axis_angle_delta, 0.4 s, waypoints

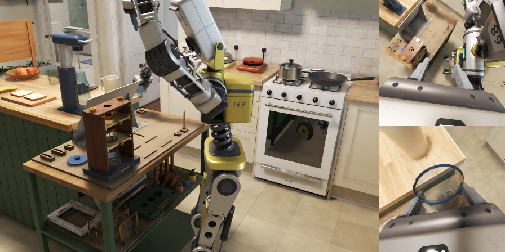R 450 -726 171, 39 -44 -81, -75 -66 0, 90. L 285 120 656, -7 -57 -82, -99 13 0, 60. Base. Camera 130 1378 804, 0 -92 -38, -100 0 1

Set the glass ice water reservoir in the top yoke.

right position: -0.2 5.9 13.8; rotation: -0.28 -0.31 0.91 4.8; gripper: 8.0
left position: 0.0 0.0 0.0; rotation: 0.64 -0.19 -0.74 0.1
base: 0.0 0.0 0.0
